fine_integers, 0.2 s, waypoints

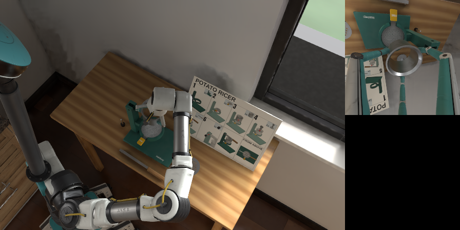R 546 -13 231, 6 38 -92, 12 91 39, 87, tips 0 -48 199, 44 25 199, -44 26 199. Base. Camera 203 -647 1500, 28 40 -88, 81 -59 -1
54577,-1282,23060,2046,30390,6102,8740,0,-4835,19864,4435,2524,19912,-4406,2551,19909,0,0,0

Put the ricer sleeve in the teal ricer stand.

52184,-2749,20051,2238,30494,5807,7279,0,-2632,19595,-549,801,18710,628,685,18659,-2,21,0
